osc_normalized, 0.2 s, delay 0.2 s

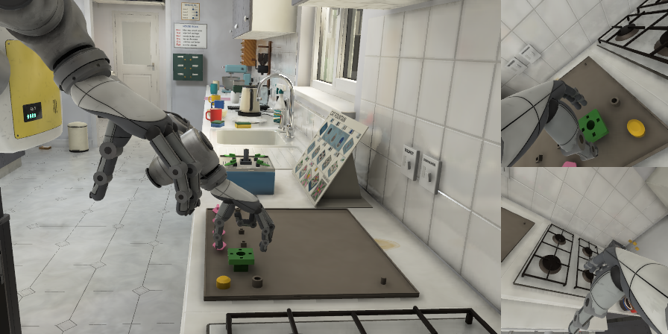R 547 -527 302, 0 0 -100, 98 -18 0, 104, tips 9 -10 133, 25 112 135, 6 113 135, -11 113 131. L 638 -145 68, 0 0 -100, -99 -16 0, 80, tips 11 -3 134, 25 -99 135, 7 -99 135, -11 -43 71. Base. Camera 712 -1043 479, -6 97 -25, 100 7 3

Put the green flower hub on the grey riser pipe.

[0.000, 0.000, 0.000, 0.000, 0.000, 0.000, -1.00, 0.000, 0.000, 0.000, 0.000, 0.000, 0.000, 0.000, 0.000, 0.000, 0.000, 0.000, 0.000, 0.000, 0.004, -0.051, 0.000, 0.000, 0.000, -0.45, 0.005, -0.022, -0.001, 0.000, 0.018, 0.000, 0.000, 0.018, 0.000, 0.000, 0.000, 0.000, 0.000, 0.000, 0.000]
